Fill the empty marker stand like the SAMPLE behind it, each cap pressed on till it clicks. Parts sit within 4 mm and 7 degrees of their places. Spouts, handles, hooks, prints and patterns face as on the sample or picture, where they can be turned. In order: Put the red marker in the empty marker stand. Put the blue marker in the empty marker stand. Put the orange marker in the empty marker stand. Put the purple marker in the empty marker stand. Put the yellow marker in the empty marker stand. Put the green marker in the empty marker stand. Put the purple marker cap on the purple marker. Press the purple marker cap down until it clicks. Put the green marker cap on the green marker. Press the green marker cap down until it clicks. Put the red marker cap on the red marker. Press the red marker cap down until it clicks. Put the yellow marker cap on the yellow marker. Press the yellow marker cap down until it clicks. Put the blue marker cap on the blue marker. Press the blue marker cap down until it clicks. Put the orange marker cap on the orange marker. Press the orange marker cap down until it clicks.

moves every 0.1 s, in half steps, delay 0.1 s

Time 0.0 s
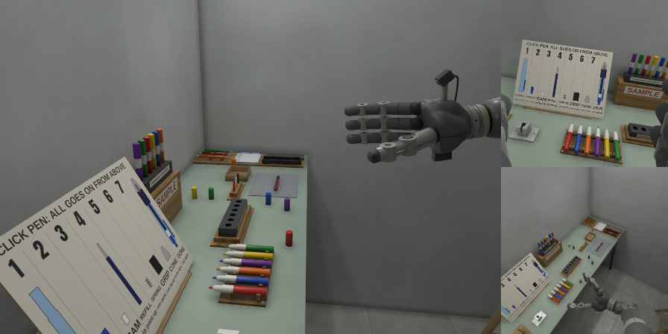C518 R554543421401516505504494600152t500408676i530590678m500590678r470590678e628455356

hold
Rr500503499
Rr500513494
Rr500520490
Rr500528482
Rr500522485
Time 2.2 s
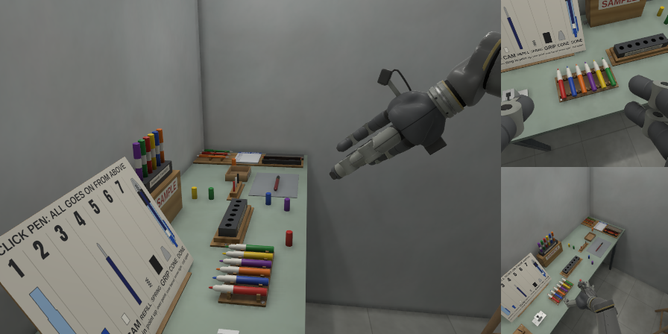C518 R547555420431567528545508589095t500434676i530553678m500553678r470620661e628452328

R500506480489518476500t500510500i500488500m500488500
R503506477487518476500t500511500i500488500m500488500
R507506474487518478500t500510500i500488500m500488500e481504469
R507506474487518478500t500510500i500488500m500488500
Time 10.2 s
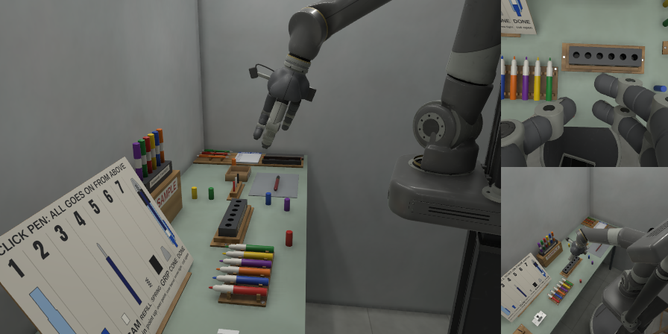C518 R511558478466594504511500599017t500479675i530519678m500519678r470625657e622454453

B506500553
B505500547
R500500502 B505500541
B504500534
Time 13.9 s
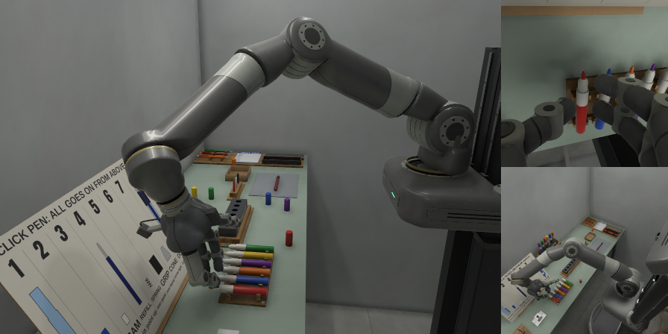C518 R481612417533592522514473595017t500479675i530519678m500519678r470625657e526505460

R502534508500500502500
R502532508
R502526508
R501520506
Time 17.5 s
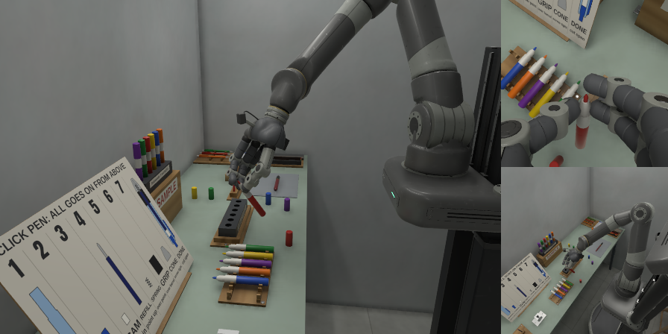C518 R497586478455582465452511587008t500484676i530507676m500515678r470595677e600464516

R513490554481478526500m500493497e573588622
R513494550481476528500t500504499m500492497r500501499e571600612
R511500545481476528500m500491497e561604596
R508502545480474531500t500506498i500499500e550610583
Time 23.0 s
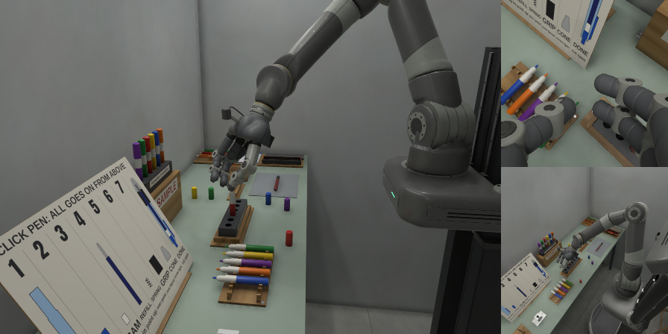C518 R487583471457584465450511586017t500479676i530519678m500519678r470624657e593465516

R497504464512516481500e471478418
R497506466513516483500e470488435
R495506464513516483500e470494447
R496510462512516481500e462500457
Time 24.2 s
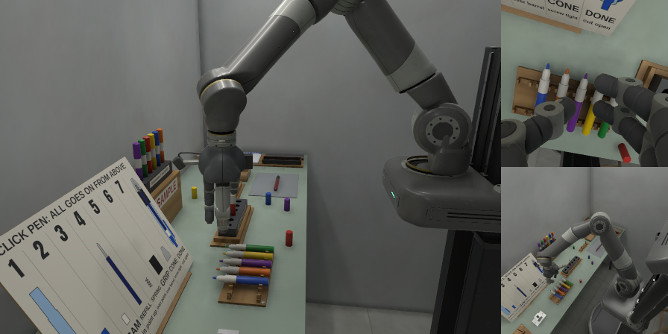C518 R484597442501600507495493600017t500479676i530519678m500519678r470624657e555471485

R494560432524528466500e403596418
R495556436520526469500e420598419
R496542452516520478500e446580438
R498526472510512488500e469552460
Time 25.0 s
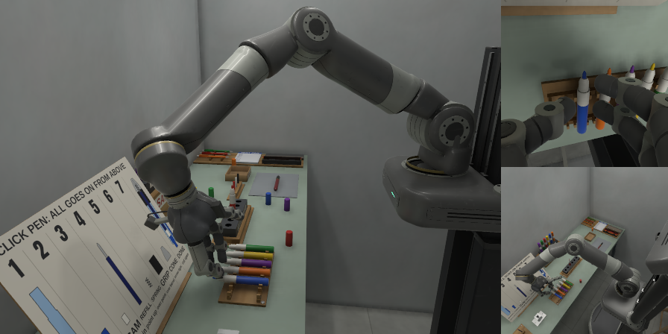C518 R483611426533592522515472595017t500479676i530519678m500519678r470624657e529500462

R501514506
R502528510500498502500
R500534510
R500532508
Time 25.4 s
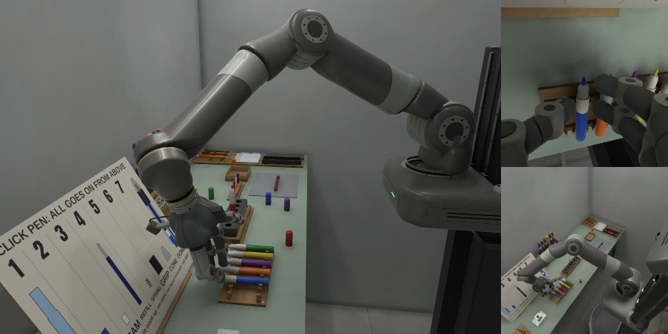C518 R483616427532592522514472595017t500479676i530519678m500519678r470624657e528501463

R502528508498498500500
R502520508
R501510504500500500500
hold
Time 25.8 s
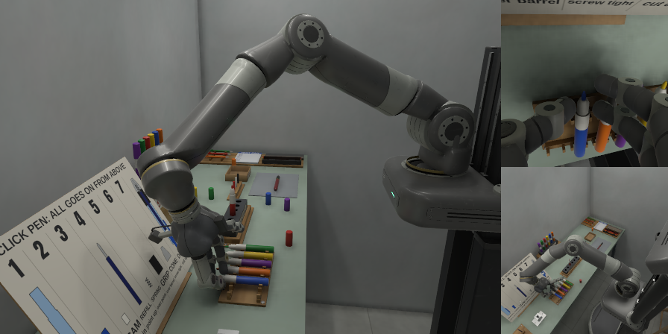C518 R483621428532592522513473595017t500479676i530519678m500519678r470624657e527503463

R500502500
hold
Rt500505500i500496500m500496500
hold
R500500502498500500500t500506500i500496500m500495500
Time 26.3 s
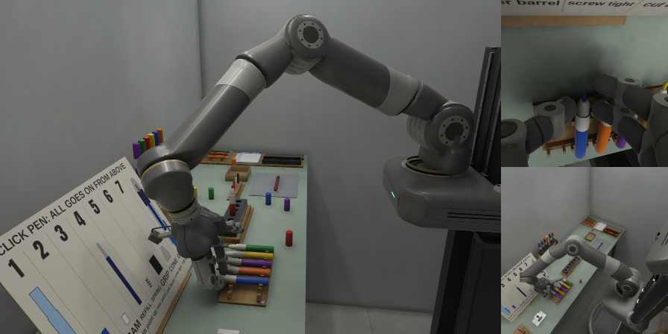C518 R483621428532592522514473595013t500481676i530517678m500517678r470624657e527503463

Rt500502499i500499500m500499500
R500498500t500507497i500496498m500495498r500496503
R499484496t500513494i500492497m500491496r500493506
R501464496t500514494i500492497r500492506
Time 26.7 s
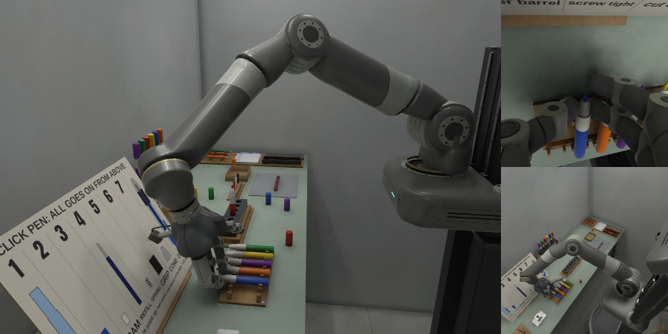C518 R483621428532592521514474596009t500483676i530513677m500515678r470622659e527503464

R508440509497494507500i500493498m500488496r500492506
R518426527493488514500t500510496m500486495r500492506e550420543
R529430549486482521500r500492505e570404569
R536446564483478526500t500509497r500492505
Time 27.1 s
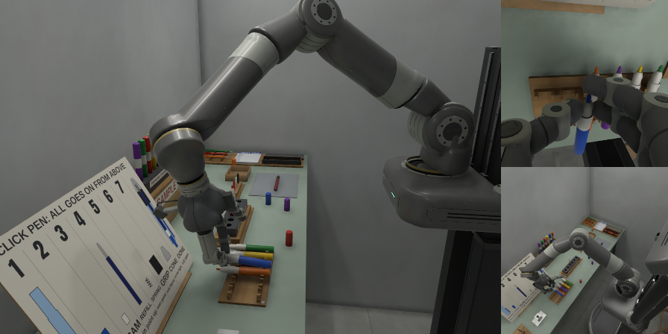C518 R486606433520596518508480598007t500487674i530506675m500517678r470612667e538486472

R538456566481476528500t500508497i500500501r500492505
R540458563481476528500i500501500m500486495r500492505
R540460563481476526500t500506497i500501500m500489496r500492504
R535464560481478525500t500506498i500501500m500490496r500492504e616434525
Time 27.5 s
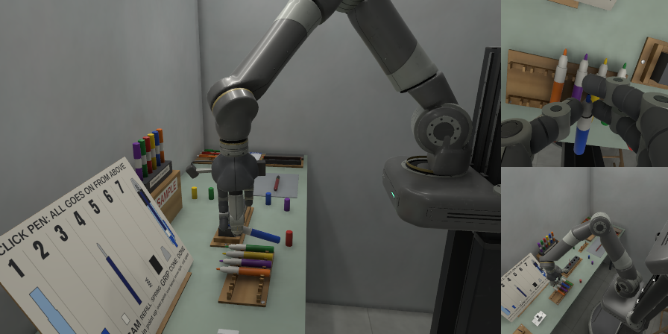C518 R494598446499600507494493600007t500486675i530506675m500517678r470603672e556470483

R528470557483480524500t500505498i500502501m500489496r500493504e609446504
R526472554485480524500e603458495
R523476550486482519500e584470493
R515482542489486517500e560480494
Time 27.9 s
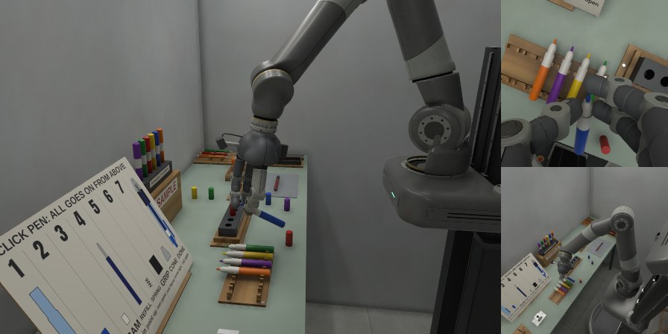C518 R501590459478597492477503597008t500486675i530508676m500517678r470595676e586456484

R509486535491488514500e546488496
R511488532490488512500e540492498
R511488534490488512500e536494498
R512490536491488514500e531494500
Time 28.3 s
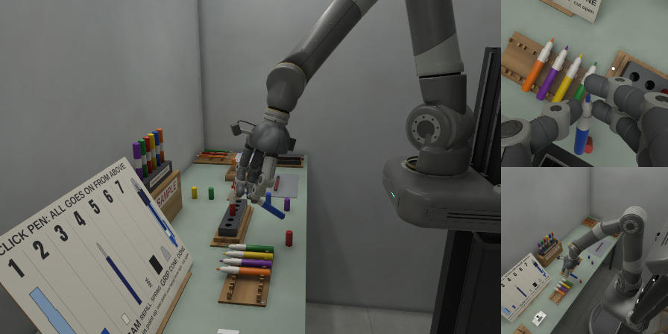C518 R503588466470594484469507595008t500486675i530508676m500517678r470595676e593454483

R509492535491488514500e523496503
R507492535491488514500t500505499m500488496e517498511
R506492538489486515500e514500518
R506492538489486515500m500489496e512504528
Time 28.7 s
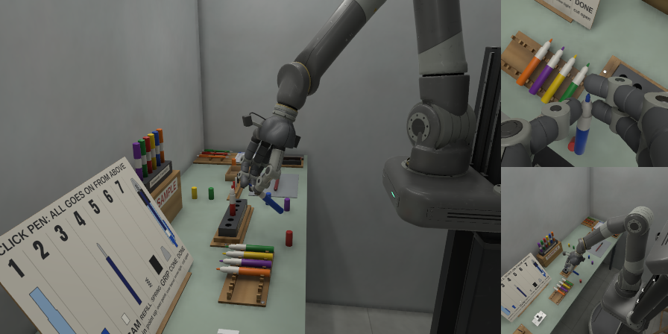C518 R504586473462589474460509591008t500485676i530508676m500516678r470595676e599453484

R506494540489486517500t500505498i500501500m500491496e513506544
R505494554486482521500m500492497e518516586
R504494569483478526500t500504498i500502500e525530619
R501496582480474531500i500502501e524544634
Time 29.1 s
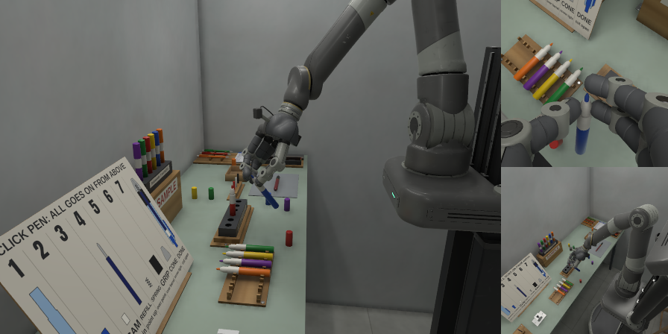C518 R505584484454579461447511584008t500485676i530509676m500516678r470595676e602455495

R498500586478472533500e514560636
R495504591477470536500t500506498i500499500m500491496e503572632
R492506596477470536500m500490496e491584624
R482510590478470533500e479594615
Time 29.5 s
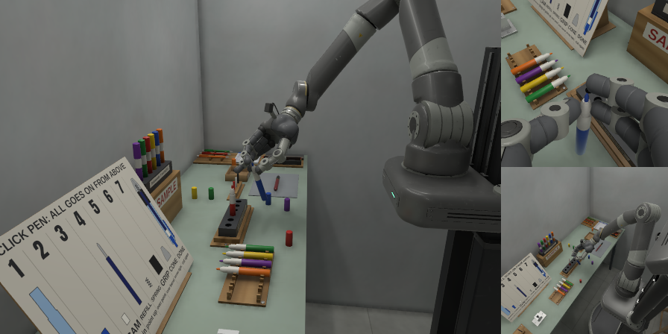C518 R505583503446557438428507569008t500484676i530510676m500516678r470595676e606468525

R459514570481474528500e466600601
R440516545486482521500
R445512522493490514500
R465506507497496507500
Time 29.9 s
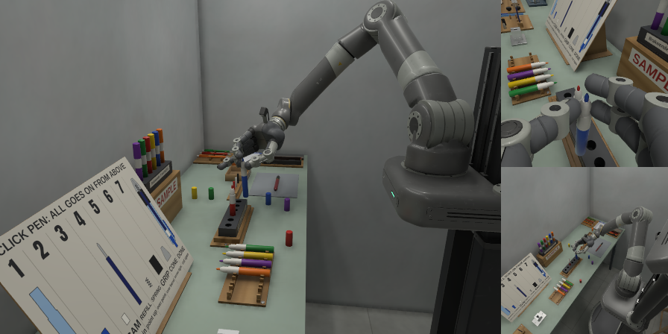C518 R495586517449538423416500555008t500485676i530509676m500516678r470595676e600489547

R484500501
R494500499500502500500
hold
hold
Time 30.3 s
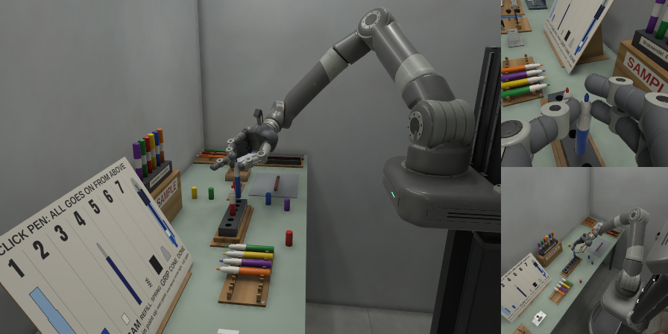C518 R492586517449536422416499554008t500485676i530509676m500516678r470595676e596494550

hold
hold
R500498500t500505498m500491497
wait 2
R502514498497500505500
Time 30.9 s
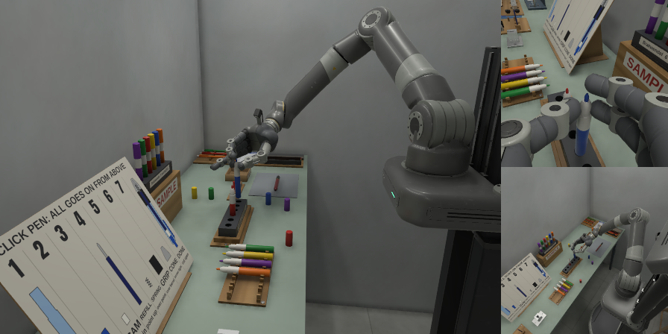C518 R492586517449536422416499554008t500485676i530509676m500516678r470595676e597494550

R503528495493500508500
R499530496495500505500
R497524495
R496518493500500500500
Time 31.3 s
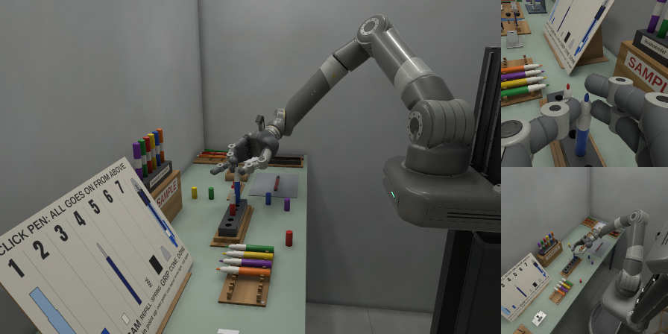C518 R492591516448532421416497554008t500485676i530509676m500516678r470595676e597499553

R499512496
R500506500
R500502500
hold
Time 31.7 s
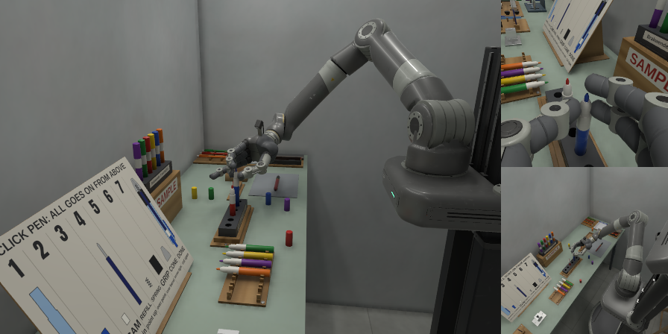C518 R492594516448532421416497554008t500485676i530509676m500516678r470595676e596502555

hold
R500514500
R500528500
R500532500
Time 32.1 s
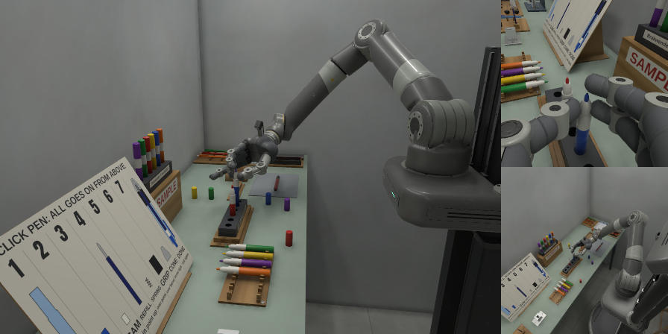C518 R492596516448532421416497554008t500485676i530509676m500516678r470595676e595504556

R500526500
R502516500
hold
hold
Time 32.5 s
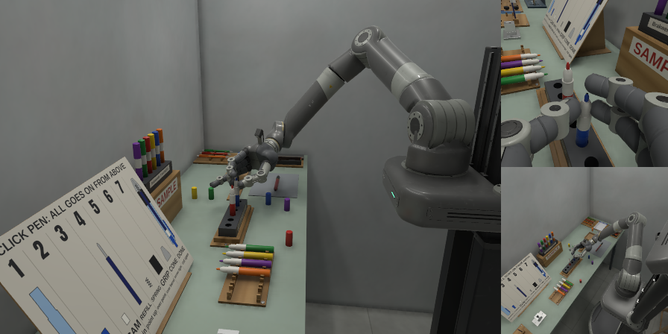C518 R492600516448532421416497554008t500485676i530509676m500516678r470595676e594507557

hold
Rt500503499i500501500m500493497
R500500500500502500500t500501500i500501500m500498499
Rt500499500m500501500
R500500500500502500500t500498500i500502500m500502500
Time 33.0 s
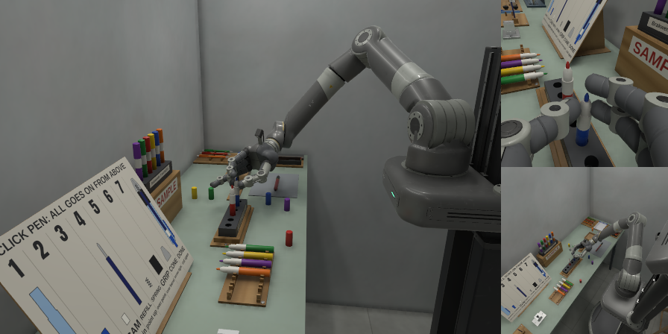C518 R492600516447532421416497555009t500484676i530509676m500516678r470595676e595506557

R500500498500502500500t500496500i500503500m500503500
R500498498500502500500t500496500i500504500m500503500
R500484500t500496500i500504501m500502500r500504498
R500466498i500505501m500500499r500516491
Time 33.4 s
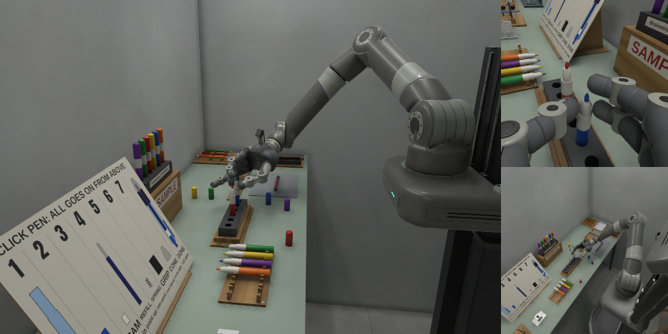C518 R492600516446532422417497556015t500481676i530512676m500519678r470595676e595506557

R493446485505502493500i500505502m500499500r500522486
R486436470509508484500r500521486
R479450449515516476500i500503501r500514490e502408434
R475468438518524470500r500509493e501412428
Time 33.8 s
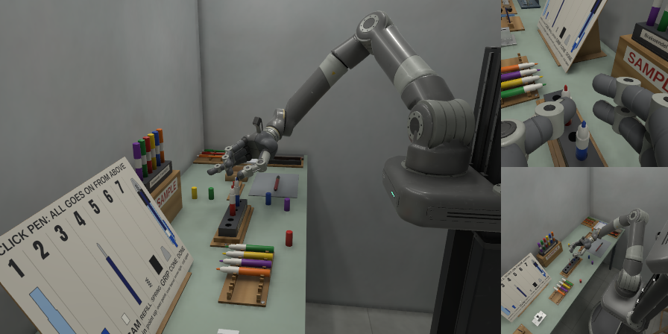C518 R490590513446538425419500558017t500479676i530517678m500519678r470614665e595494549

R472478436520526467500r500505496e483408408
R470480433522526467500r500503497
R471482432522526469500r500502498
R477486441521524471500
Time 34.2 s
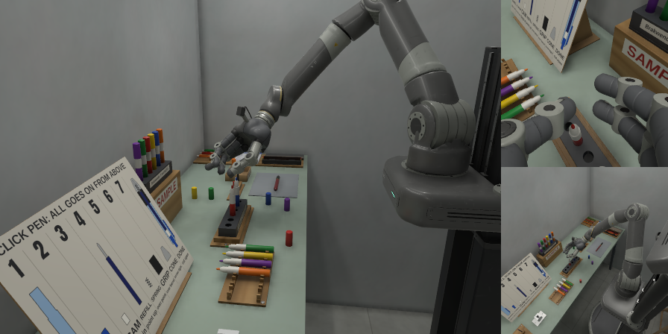C518 R484585499446561442432509573017t500479676i530519678m500519678r470623658e592474529

R481490447517522474500e475454399
R483492448515520474500e480468416
R486498452515518476500e480478426
R489500455516518478500e480484433
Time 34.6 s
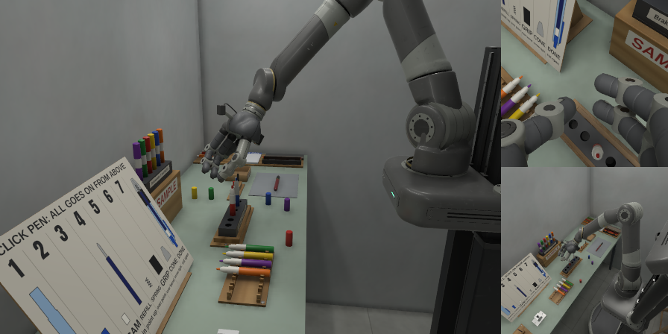C518 R479583487452579460448511585017t500479676i530519678m500519678r470624657e585462506

R491502455514518479500e479488437
R492506455514518479500e474492442
R494510454514518479500e470498447
R496512454514518477500e468504454
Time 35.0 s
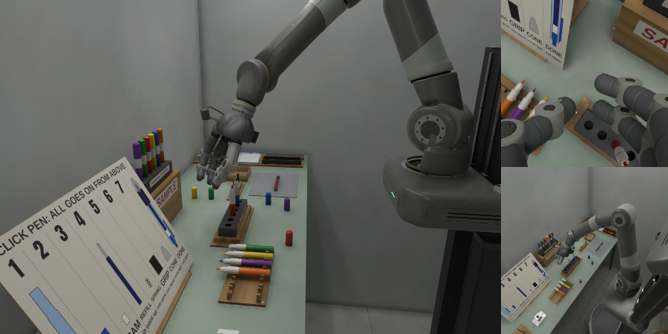C518 R477584477462589475462509592017t500479676i530519678m500519678r470624657e580460493

R500516449515520476500e463510459
R501524445517522474500e451516463
R502530440519524472500e440524468
R506540433522526469500e426536469
